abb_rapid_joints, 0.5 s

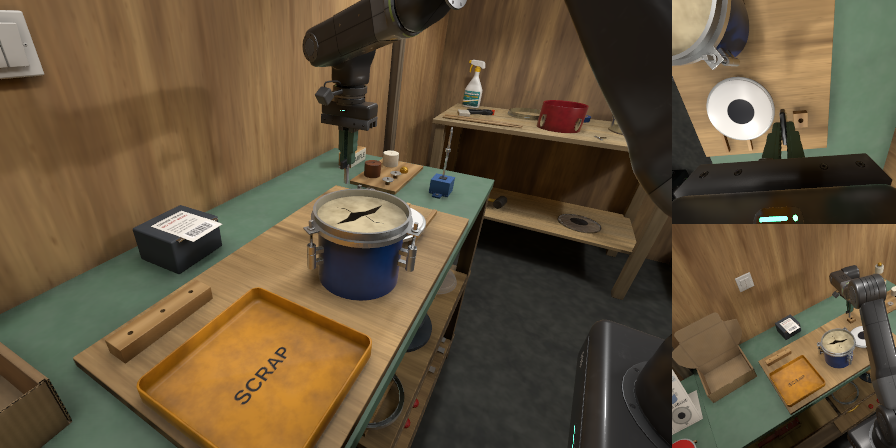R joints 16 56 52 0 72 70, 674 -250 969, 1 -1 -100, 100 7 0, 7. Torso joints 482. Base. Camera 269 395 1230, 48 -72 -49, -82 -57 2
MoveAbsJ [16.4,55.5,51.7,-0.5,72.2,70.0], vmax, fine, tool0;
g_MoveTo 6.9;
Set_torso [482.2];
Set_base [0.0,0.0,0.0];

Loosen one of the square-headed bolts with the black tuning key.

MoveAbsJ [11.2,40.5,68.2,-0.3,71.3,75.2], vmax, fine, tool0;
g_MoveTo 0.2;
